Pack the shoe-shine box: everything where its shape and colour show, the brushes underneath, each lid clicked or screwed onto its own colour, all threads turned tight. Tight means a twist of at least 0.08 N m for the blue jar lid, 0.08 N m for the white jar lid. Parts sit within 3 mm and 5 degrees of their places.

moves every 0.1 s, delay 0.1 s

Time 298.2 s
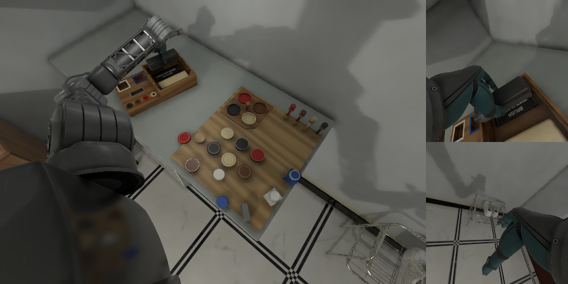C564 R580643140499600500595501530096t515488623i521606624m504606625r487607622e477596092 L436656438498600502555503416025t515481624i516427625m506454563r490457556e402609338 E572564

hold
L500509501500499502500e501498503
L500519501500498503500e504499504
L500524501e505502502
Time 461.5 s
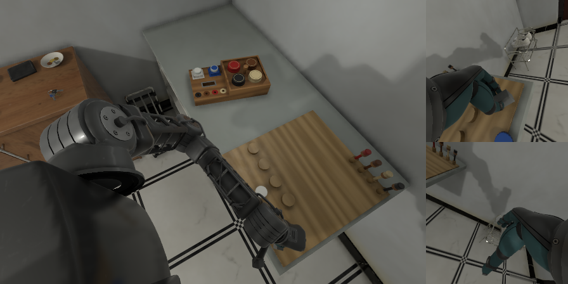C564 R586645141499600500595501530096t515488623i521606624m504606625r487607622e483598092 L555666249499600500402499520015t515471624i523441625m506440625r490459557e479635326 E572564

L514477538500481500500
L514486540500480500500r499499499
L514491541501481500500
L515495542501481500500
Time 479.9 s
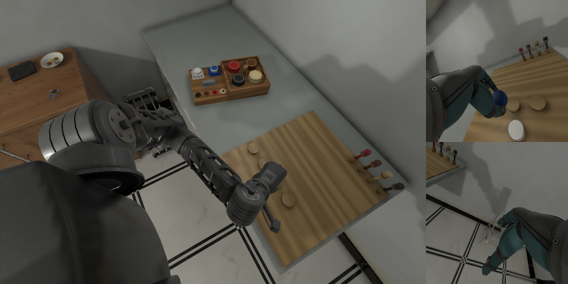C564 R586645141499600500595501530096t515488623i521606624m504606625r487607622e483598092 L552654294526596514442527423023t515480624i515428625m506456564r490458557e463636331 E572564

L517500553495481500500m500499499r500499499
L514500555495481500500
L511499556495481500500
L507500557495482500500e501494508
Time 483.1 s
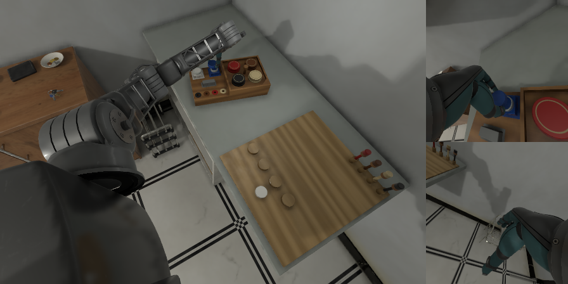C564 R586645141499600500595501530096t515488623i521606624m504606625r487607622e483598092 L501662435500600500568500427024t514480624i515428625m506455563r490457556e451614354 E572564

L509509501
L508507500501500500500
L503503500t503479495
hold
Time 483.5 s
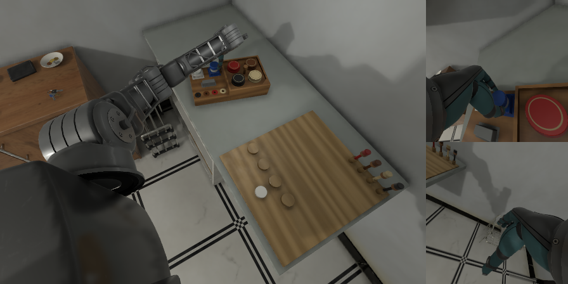C564 R586645141499600500595501530096t515488623i521606624m504606625r487607622e483598092 L504664435500600501568500427024t514480624i515428625m506455563r490457556e454614353 E572564

hold
hold
L500501500
L500504500
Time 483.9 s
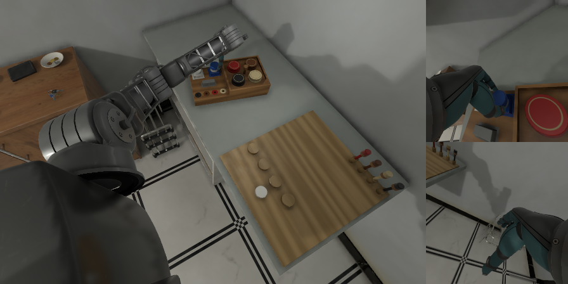C564 R586645141499600500595501530096t515488623i521606624m504606625r487607622e483598092 L504665435500600501568500427024t515480624i515428625m506455563r490457556e454615353 E572564

L500505500
L500505500
L500505500
L500505500
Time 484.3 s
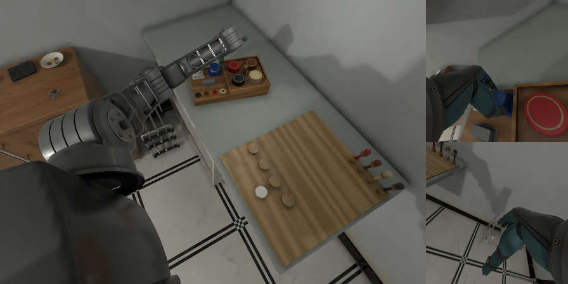C564 R586645141499600500595501530096t515488623i521606624m504606625r487607622e483598092 L504667435500600501568500427024t515480624i515428625m506455563r490457556e454615353 E572564

L500505500
L500504500
L500500500
hold
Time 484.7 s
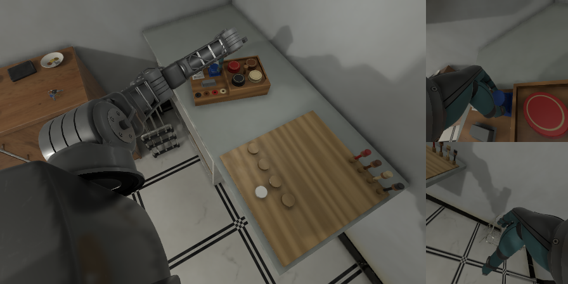C564 R586645141499600500595501530096t515488623i521606624m504606625r487607622e483598092 L504668435500600501568501427024t514480624i514428625m506455563r490457556e455615352 E572564

hold
hold
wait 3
L501500500500505500500
L501501500500512500500
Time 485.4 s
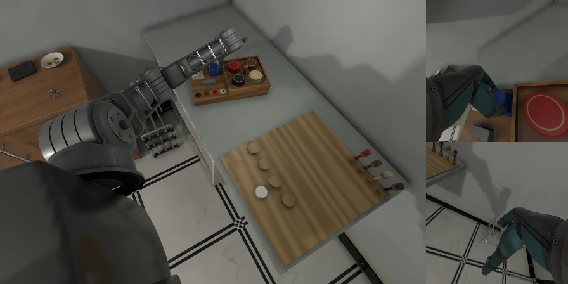C564 R586645141499600500595501530096t515488623i521606624m504606625r487607622e483598092 L504667435500600501568501426024t515480624i514428625m506455563r490457556e455615353 E572564

L500501500500521500500t501480496
L500501499500530500500
L500501499500529500500
L500501499500523500500
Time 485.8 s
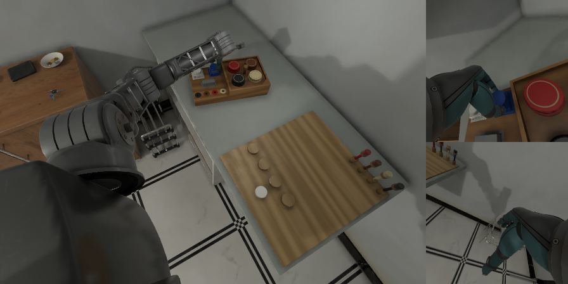C564 R586645141499600500595501530096t515488623i521606624m504606625r487607622e483598092 L504668435500600501539501408024t515480624i514428625m506455563r490457556e445615352 E572564

L501500500500514500500
hold
hold
Lt501484497i502516497
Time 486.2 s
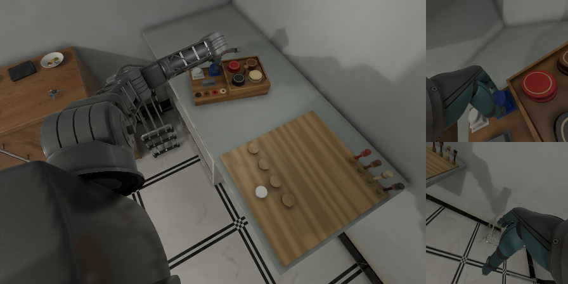C564 R586645141499600500595501530096t515488623i521606624m504606625r487607622e483598092 L504667435500600501523501403024t514480624i514428625m506455563r490457556e438613352 E572564

Lt501495499i501505499m500500501r500500501
Lt500505500i500495500m500500502r500501502
L500501500m500500503r500501503
Lm500500503
Lr500500502
Lm500500502r500500502
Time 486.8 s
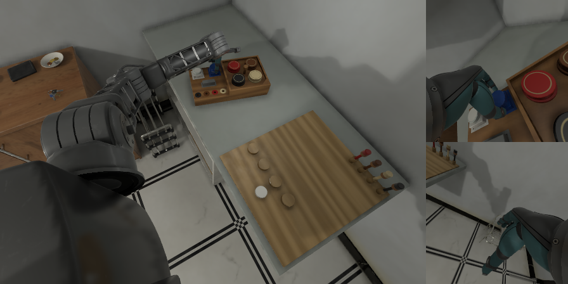C564 R586645141499600500595501530096t515488623i521606624m504606625r487607622e483598092 L504668435500600501523501403031t514485624i514423625m506455565r490458558e438613352 E572564

Lt500498500i500502500
Lt501491499i501509499m500500502
Lt501483498i502516498r500500501
Lt501481497i502518497
Lt497483497i503517497
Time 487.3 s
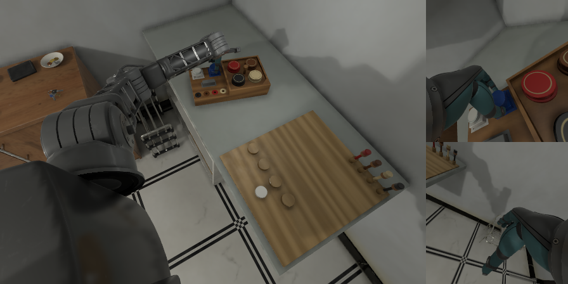C564 R586645141499600500595501530096t515488623i521606624m504606625r487607622e483598092 L504668435500600501523501403025t515481624i515427625m506455568r490458560e438613352 E572564

Lt496483497i503517496
Lt496482497i505518496
Lt496481497i505518495m500500501
Lt497479497i505518495
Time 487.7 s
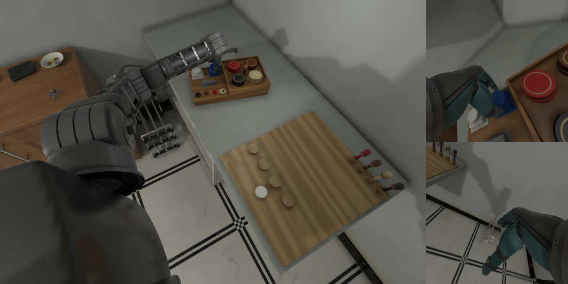C564 R586645141499600500595501530096t515488623i521606624m504606625r487607622e483598092 L504668435500600501523501403024t510480624i517428625m506455568r490458561e438613352 E572564

Lt498478497i504519495r500500501
Lt500477498i502519496
Li500519496
Lt505479499
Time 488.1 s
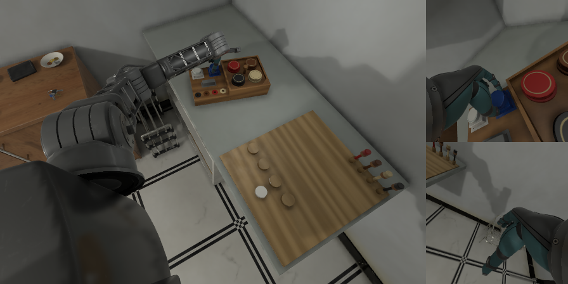C564 R586645141499600500595501530096t515488623i521606624m504606625r487607622e483598092 L504668435500600501523501403018t499477624i528433625m506455569r490458561e438613352 E572564

Lt498498501i504500500
Lt497501500i505497500
Lt499503500i504495500
Lt504505500i498493500
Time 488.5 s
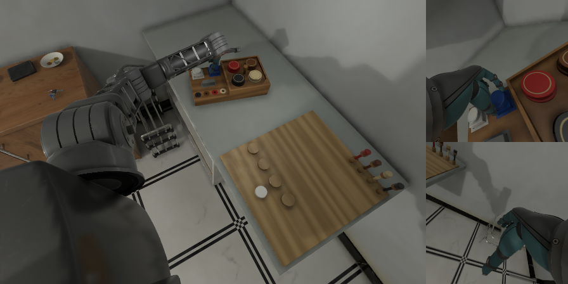C564 R586645141499600500595501530096t515488623i521606624m504606625r487607622e483598092 L504668435500600501523501403015t494475624i533435625m506455569r490458562e438613352 E572564

Lt512508500i489491500
Lt518508500i482492500
Lt517505500i484496500
Lt511497499i490503499
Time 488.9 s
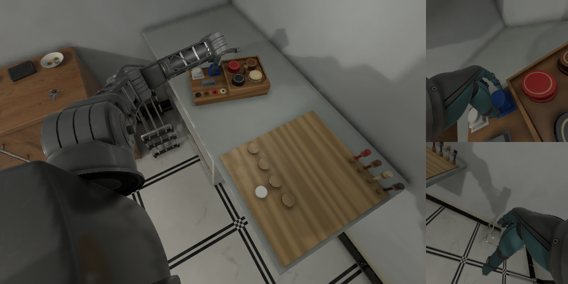C564 R586645141499600500595501530096t515488623i521606624m504606625r487607622e483598092 L504668435500600501523501403027t504482624i525425626m506455569r490458562e438613352 E572564

Lt505488498i497513498
Lt502482497i500518497
Lt498482497i502518496
Li503517496
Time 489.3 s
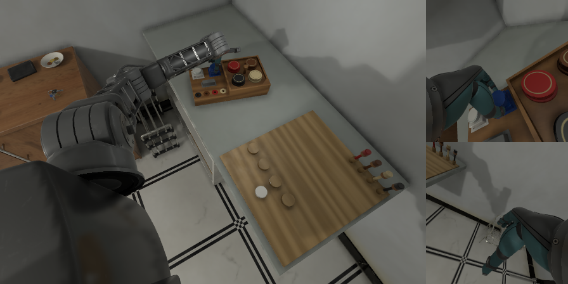C564 R586645141499600500595501530096t515488623i521606624m504606625r487607622e483598092 L504668435500600501523501403025t514481624i514428625m506455569r490458562e438613352 E572564

Lt497482497i505517496
Lt497481497i506518496
Lt497480497i506518495
Lt497479497i504519495
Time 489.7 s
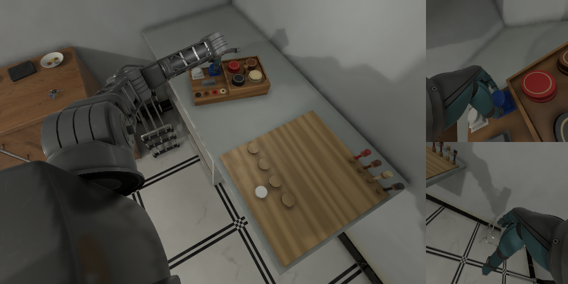C564 R586645141499600500595501530096t515488623i521606624m504606625r487607622e483598092 L504668435500600501523501403024t508480624i519428625m506455569r490458562e438613352 E572564

Lt499478498i502519495
Lt502478499i501519496
Lt504478499
Lt498496500i505501500
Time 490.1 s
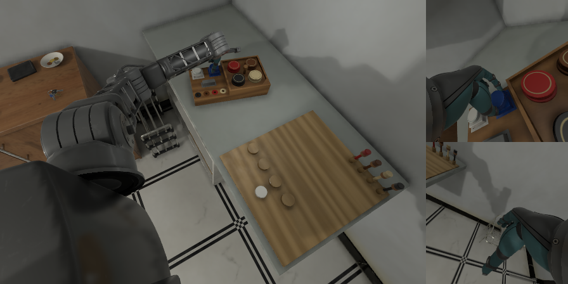C564 R586645141499600500595501530096t515488623i521606624m504606625r487607622e483598092 L504668435500600501523501403017t497476624i528434625m506455569r490458562e438613352 E572564

Lt497500500i504498500
Lt498502500i505496500
Lt502504500i500495500
Lt509507500i492492500
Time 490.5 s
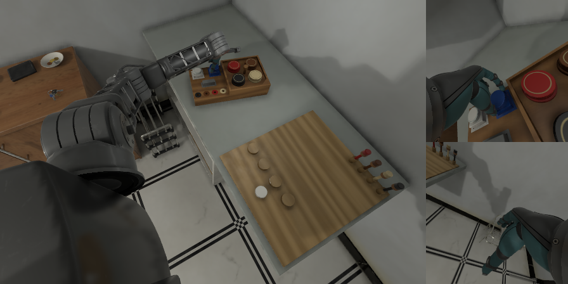C564 R586645141499600500595501530096t515488623i521606624m504606625r487607622e483598092 L504668435500600501523501403016t493475624i534434625m506455569r490458562e438613352 E572564

Lt516509500i484491500
Lt518508500i482493500
Lt514501500i488500500
Lt507491499i494509499
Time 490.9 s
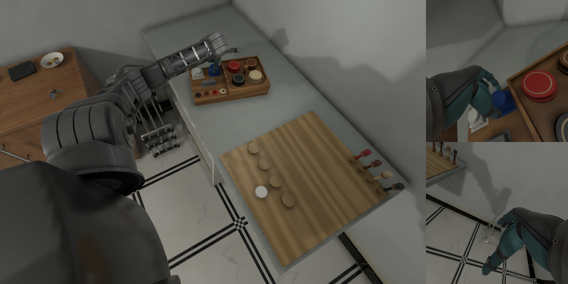C564 R586645141499600500595501530096t515488623i521606624m504606625r487607622e483598092 L504668435500600501523501403030t510484624i518423625m506455569r490458562e438613352 E572564

Lt503483497i500517497
Lt502481497i502518497
Lt497483496i503517496
Lt497482497i504517496
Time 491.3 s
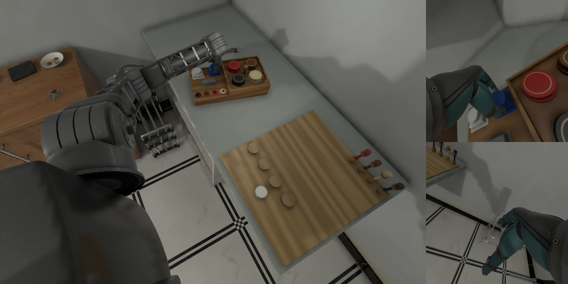C564 R586645141499600500595501530096t515488623i521606624m504606625r487607622e483598092 L504668435500600501523501403024t514481624i515428625m506455569r490458562e438613352 E572564

Lt496482497i505518496
Lt497481497i505518495
Lt497480497i504518495
Lt499478497i503519495
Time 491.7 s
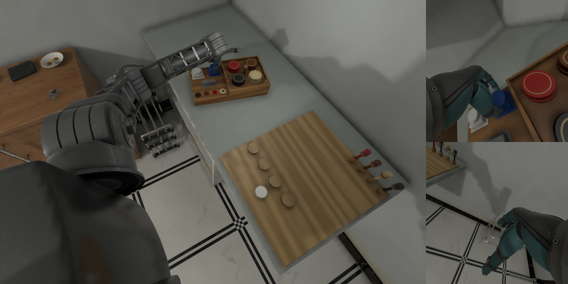C564 R586645141499600500595501530096t515488623i521606624m504606625r487607622e483598092 L504668435500600501523501403023t507480624i521429625m506455569r490458562e438613352 E572564

Lt500478498
Lt503478499i500518496
Lt505479499i497517496
Lt498499500i505500500
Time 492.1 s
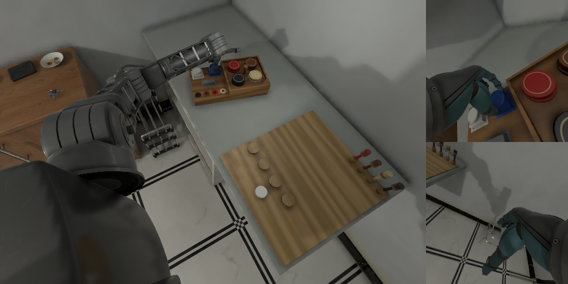C564 R586645141499600500595501530096t515488623i521606624m504606625r487607622e483598092 L504668435500600501523501403015t496475624i530435625m506455569r490458562e438613352 E572564

Lt497502500i505496500
Lt500504500i503495500
Lt506507500i496492500
L500501500t514508500i487491500
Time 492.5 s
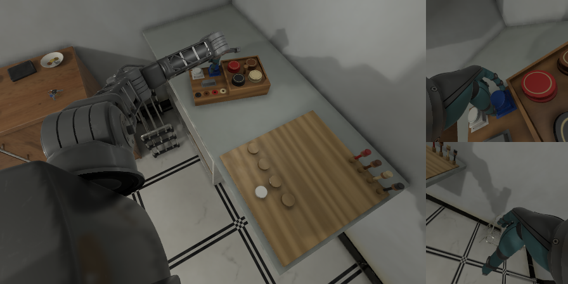C564 R586645141499600500595501530096t515488623i521606624m504606625r487607622e483598092 L504668435500600501523501403017t493476624i535433625m506455569r490458562e438613352 E572564

Lt519508500i482492500
Lt516504500i485497500
Lt509496499i491505499
Lt504486498i498514498
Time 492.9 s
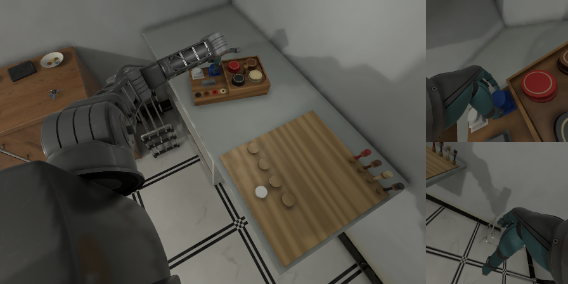C564 R586645141499600500595501530096t515488623i521606624m504606625r487607622e483598092 L504668435500600501523501403030t511484624i518424625m506455569r490458562e438613352 E572564

Lt502481497i501518497
Lt498482497i503518497
Lt497483497
Lt496482497i504518496
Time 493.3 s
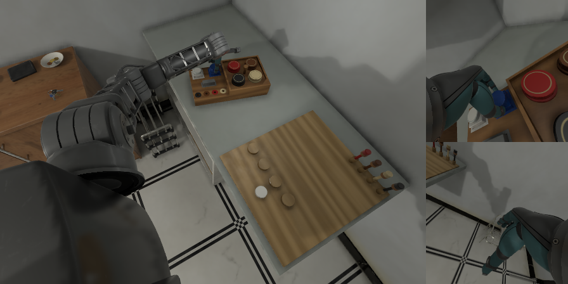C564 R586645141499600500595501530096t515488623i521606624m504606625r487607622e483598092 L504668435500600501523501403024t514480624i515428625m506455569r490458562e438613352 E572564

Lt497481497i505518495
Lt497480497i505518495
Lt497479497i504519495
Lt499478498i502519496
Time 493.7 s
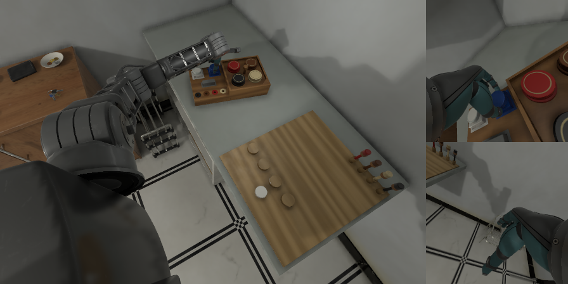C564 R586645141499600500595501530096t515488623i521606624m504606625r487607622e483598092 L504668435500600501523501403022t505479624i522430625m506455569r490458562e438613352 E572564

Lt502478498i501519495
Lt504478499
Lt498497500i504501500
Lt497501500i504497500
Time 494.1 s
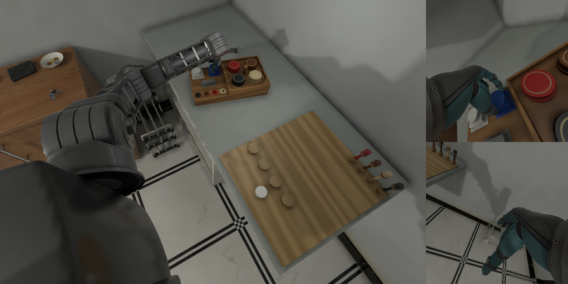C564 R586645141499600500595501530096t515488623i521606624m504606625r487607622e483598092 L504668435500600501523501403014t496474624i531436625m506455569r490458562e438613352 E572564

Lt498503500i504496500
Lt503505500i499494500
Lt510507500i490492500
Lt518508500i483492500
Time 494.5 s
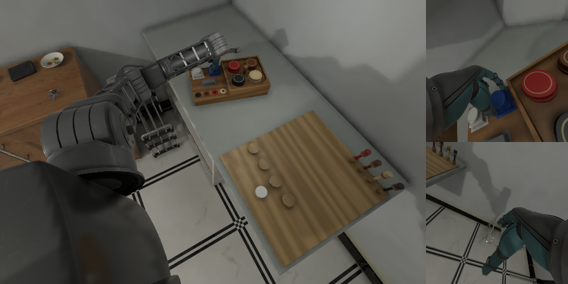C564 R586645141499600500595501530096t515488623i521606624m504606625r487607622e483598092 L504668435500600501523501403020t494477624i534431625m506455569r490458562e438613352 E572564

Lt518507500i482494500
Lt512499500i489501500
Lt506490499i496511499
Lt503482497i501518497
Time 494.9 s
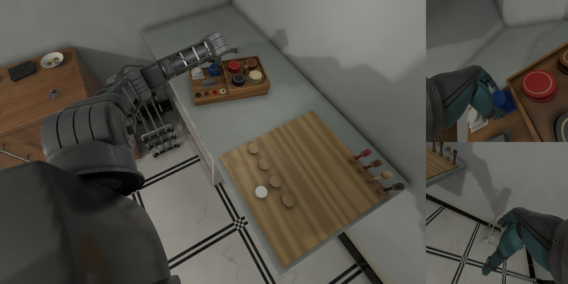C564 R586645141499600500595501530096t515488623i521606624m504606625r487607622e483598092 L504668435500600501523501403030t513484624i516424625m506455569r490458562e438613352 E572564

Lt498482497i502518497
Li503517496
Lt497482497i504517496
Lt498481497i505518496
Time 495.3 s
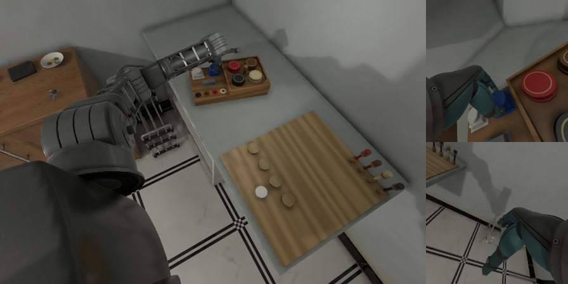C564 R586645141499600500595501530096t515488623i521606624m504606625r487607622e483598092 L504668435500600501523501403024t512481624i515428625m506455569r490458562e438613352 E572564

Lt497480497i505518495
Lt497479497i504519495
Lt499478497i503519495
Lt501478498i501519495
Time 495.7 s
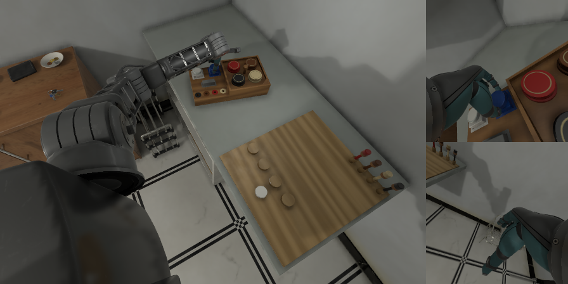C564 R586645141499600500595501530096t515488623i521606624m504606625r487607622e483598092 L504668435500600501523501403021t503479624i524430625m506455569r490458562e438613352 E572564

Lt504478499
Lt498496501i504502500
Lt498500500i505499500
Lt498502500i506497500
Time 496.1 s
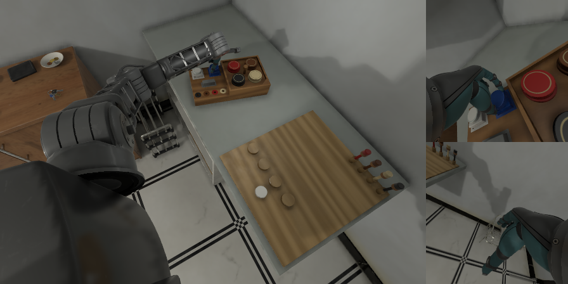C564 R586645141499600500595501530096t515488623i521606624m504606625r487607622e483598092 L504668435500600501523501403014t494474624i531435625m506455569r490458562e438613352 E572564

Lt500503500i501496500
Lt507506500i494493500
Lt515508500i485491500
Lt519508500i482493500
